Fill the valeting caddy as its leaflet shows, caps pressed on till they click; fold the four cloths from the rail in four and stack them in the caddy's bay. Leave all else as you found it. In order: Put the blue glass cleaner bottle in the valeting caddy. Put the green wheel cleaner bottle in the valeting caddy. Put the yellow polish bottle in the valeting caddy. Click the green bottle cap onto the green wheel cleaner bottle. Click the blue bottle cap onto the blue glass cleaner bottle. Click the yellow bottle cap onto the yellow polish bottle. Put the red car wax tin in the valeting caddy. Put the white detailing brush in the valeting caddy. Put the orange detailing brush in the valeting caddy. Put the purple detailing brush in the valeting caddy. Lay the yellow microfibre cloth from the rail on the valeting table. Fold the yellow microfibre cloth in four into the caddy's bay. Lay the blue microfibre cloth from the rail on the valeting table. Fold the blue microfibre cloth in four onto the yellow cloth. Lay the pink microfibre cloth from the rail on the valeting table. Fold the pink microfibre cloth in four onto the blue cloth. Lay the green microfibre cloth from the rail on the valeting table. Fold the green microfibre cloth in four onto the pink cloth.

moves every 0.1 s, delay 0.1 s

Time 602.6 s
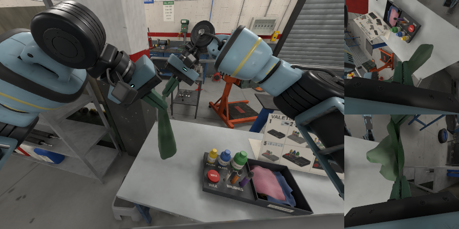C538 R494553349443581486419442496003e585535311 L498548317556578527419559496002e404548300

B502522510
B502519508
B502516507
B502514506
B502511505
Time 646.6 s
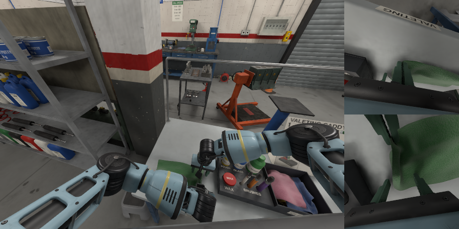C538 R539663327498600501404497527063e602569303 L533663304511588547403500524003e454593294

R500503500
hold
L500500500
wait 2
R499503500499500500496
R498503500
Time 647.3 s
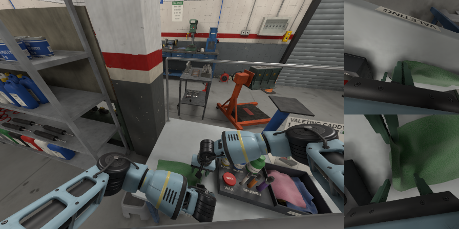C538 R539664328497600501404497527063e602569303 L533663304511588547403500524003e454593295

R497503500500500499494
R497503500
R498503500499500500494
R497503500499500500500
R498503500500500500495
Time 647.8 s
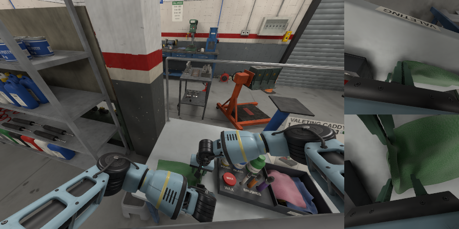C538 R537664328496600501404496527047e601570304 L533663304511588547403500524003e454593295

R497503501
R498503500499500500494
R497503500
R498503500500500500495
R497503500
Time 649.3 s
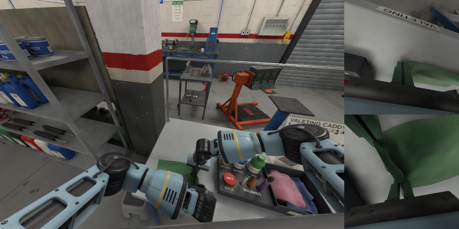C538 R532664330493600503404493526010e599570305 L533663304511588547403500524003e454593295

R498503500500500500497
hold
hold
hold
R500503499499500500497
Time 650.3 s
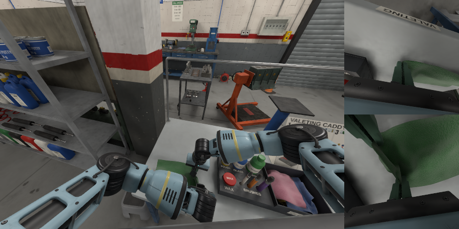C538 R532663330493600502404493526004e598570305 L533662304511588547403500524003e454593295

R498481501499501500500 L498481502500500499500e495489507
R495472503499500502500 L494471504500500497500e488485510
R493465505498500503500 L490464506499500496500e481482512
R492463507498500503500 L488462507499500496500e478481512
R493466507498500503500 L488465507499501496500e479483510
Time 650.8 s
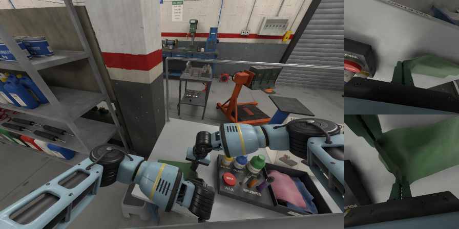C538 R530651331490600501404490526004e601564305 L530649305514587546403503524003e449586299

R494467507499500503500 L490466507499501496500e479483509
R495467506499500503500 L491466507499500496500e481483507
R495466506499500504500 L492465507499500495500e481484506
R497466506500500505500 L493465506499501494500e480485505
R498466505500500506500 L495465506499501493500e481485504
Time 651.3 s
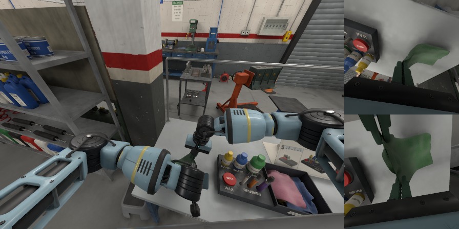C538 R527632334484599499405485526004e603556305 L525630309522587544404511525003e438577304

R499464505501500506500 L497464507498500493500
R500464505500500506500 L497464507498500493500
R500465505500499506500e509486494 L496465506498501494500
R500464506501500506500e509485494 L496464506498501494500
R499464506501500506500e508487494 L497464506498500493500
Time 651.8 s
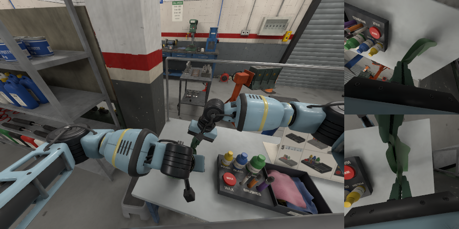C538 R526613337474596500407475526004e609549302 L523611312533585541406524525003e428569305

R500465505500500506500e508490494 L497465506499500493500
R501464505500500506500e508490494 L498464505499501493500
R502464504501500507500e509490493 L499463505498500493500
R502464504502500507500 L501464504498500493500
R502463504502500507500 L502463504498500493500
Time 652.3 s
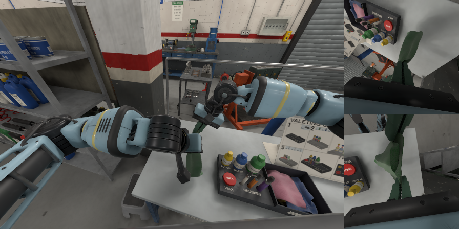C538 R527594339463593501410464525004e613542299 L522592314544582538410536525003e422562305

R503463504502500507500 L503463503498500493500
R503463503502500507500 L503463503498500493500e497485501
R503463503502500507500 L503463503498500493500
R503463503502500508500 L502463503498500493500
R503464503501500507500 L502463502499500493500
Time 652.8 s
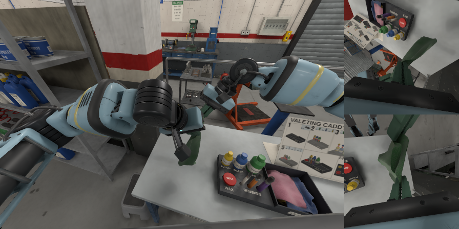C538 R528573341451587505416452523004e617538295 L523571316554577535416548523003e420555306

R503467503501500506500 L502467502499500493500
R502471503502500506500e503491495 L502471502499500494500
R502480502501500504500 L501480502499500496500
R501488502501500503500 L501488500499500498500
R500496501 L500495500
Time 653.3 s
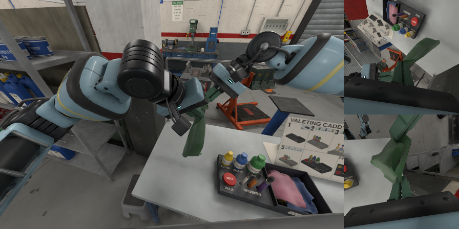C538 R530557342442581507421442522004e619534292 L524555317562571533421558522003e420550306

R500499501 L500498500
hold
hold
hold
hold
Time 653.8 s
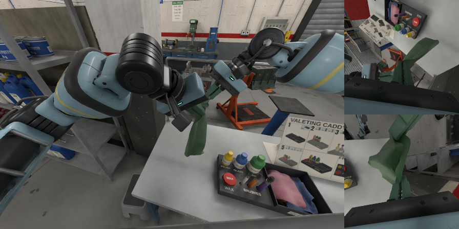C538 R530555342441580508422441521004e620534292 L525553317562571533422558522003e421549306

hold
hold
hold
hold
hold
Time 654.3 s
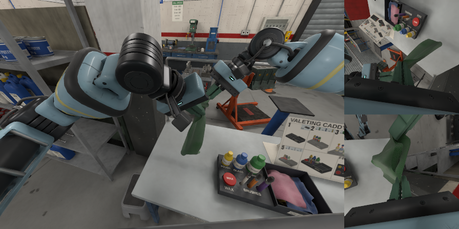C538 R530555342441580508422441521004e620534292 L525553317562571533422558522003e421549306

hold
hold
hold
hold
hold
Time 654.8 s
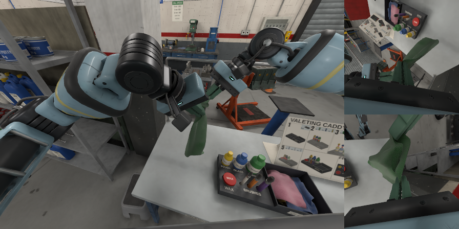C538 R530555342441580508422441521004e620534292 L525553317562571533422558522003e421549306

hold
hold
hold
hold
hold
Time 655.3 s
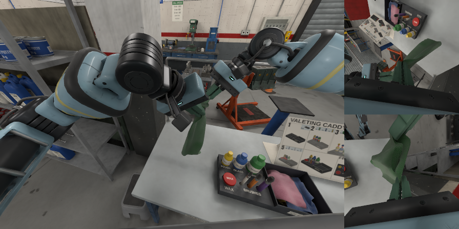C538 R529555342441580508422441521004e620534292 L525553317562571533422558522003e421549306

hold
hold
hold
hold
hold
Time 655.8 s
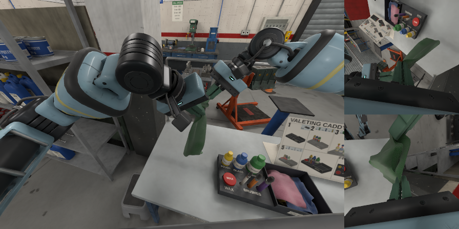C538 R529555342441580508422441521004e620534292 L525553317562571533422558522003e421549306

hold
hold
hold
hold
hold
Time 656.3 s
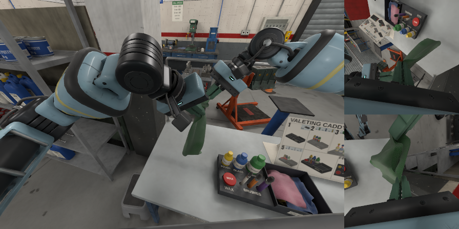C538 R529555342441580508422441521004e620534292 L525553317562571533422558522003e421549306

hold
hold
hold
hold
hold
hold
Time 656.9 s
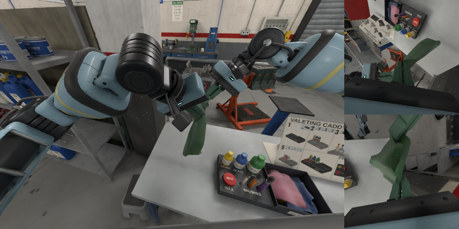C538 R529555342441580508422441521004e620534292 L525553317562571533422558522003e421549306

hold
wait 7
B500499500
B500497499
B499494497
B498490496
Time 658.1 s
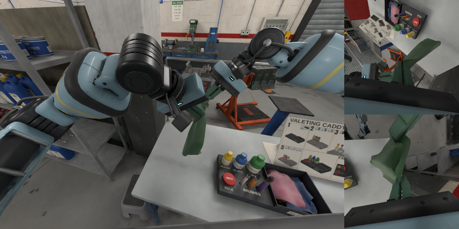C538 R530555342441581508422441521004e620534292 L525554317562571533422558522003e421549306

R502501500 B498487495
B498485494
B498482492
L499500500500500499500 B497479491
L500500500 B497477491
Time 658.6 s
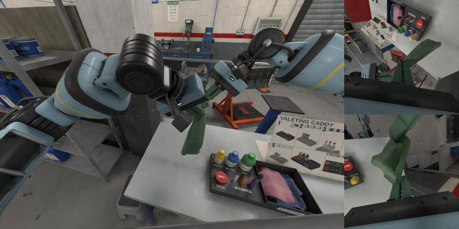C538 R530555342441581508422441521004e619534292 L525554317562571533422558522003e420549306

B497475490
B496472489
B496470488
B495468487
B495466486
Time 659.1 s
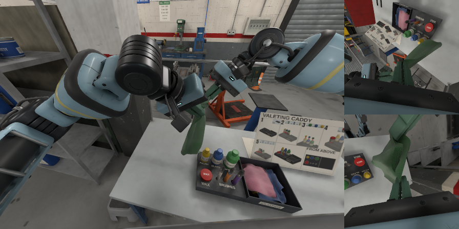C538 R530555342441580508422441521004e618534293 L525554317563571533422559522003e418550306

B495465485
B495464485
B495462484
B494461484
B494461484
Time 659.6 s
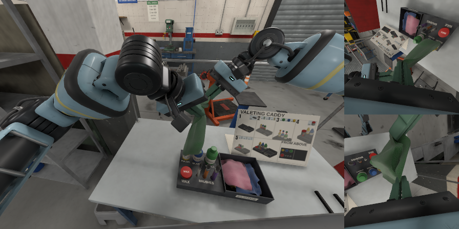C538 R530555342441580508422441521004e617534293 L525554317563571533422559522003e418550306

B494461484
B495460484
B495460484
B494461484
B494461484
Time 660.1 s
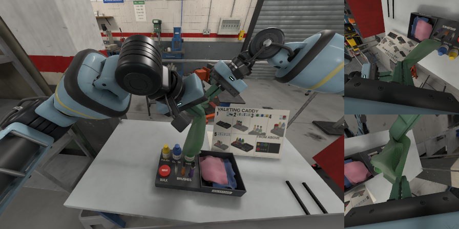C538 R530556342441580508422441521004e617534293 L524554317563571533422559522003e418550306

B494461484
B495462484
B495464485
B495465486
B495467487
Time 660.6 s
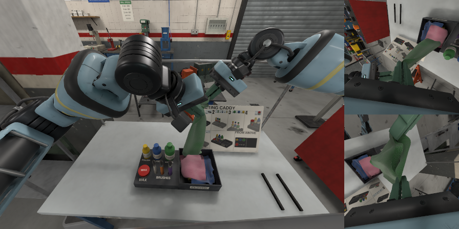C538 R529556342441580508422441521004e617534293 L524554317563571533422559522003e418550306

L499499499 B496468487
B496470487
B496473488
B496475490
B497477491
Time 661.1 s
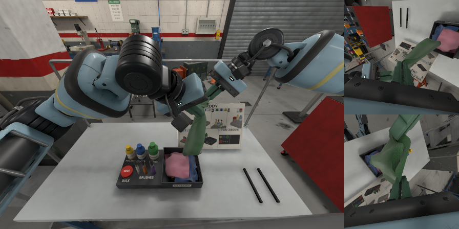C538 R529556342441580508422441521004e618534292 L524554317562571533422559522003e418550306

B497480492
B498483493
B498485494
B499488495
B499491496
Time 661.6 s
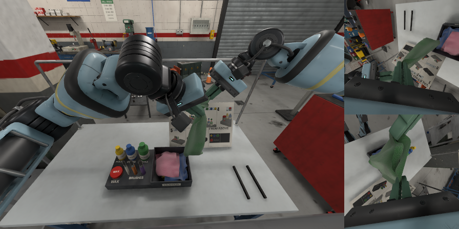C538 R530556342441580508422441521004e619534292 L525554317563571533422559522003e419550306

B499494498
hold
hold
hold
hold
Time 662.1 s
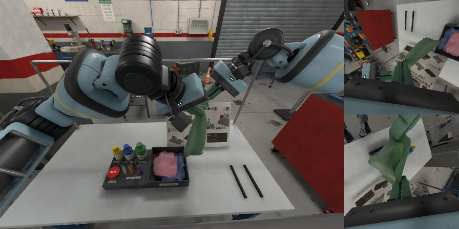C538 R530556342441580508422441521004e620534292 L525554317563571533422559522003e420550306

hold
L501500500
R500500500
hold
hold
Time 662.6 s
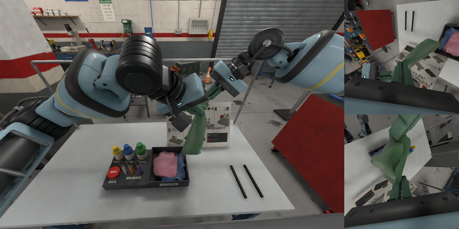C538 R530556342441580508422441521004e620534292 L525554318563571533422559522003e420550306

hold
hold
hold
hold
hold
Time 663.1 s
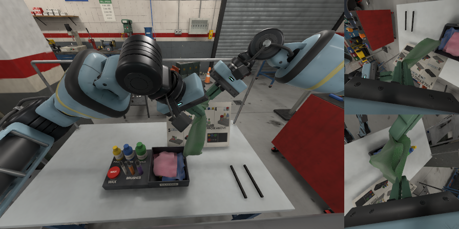C538 R530556342441580508422441521004e620534292 L525554318563571533422559522003e420550306

hold
hold
hold
hold
hold
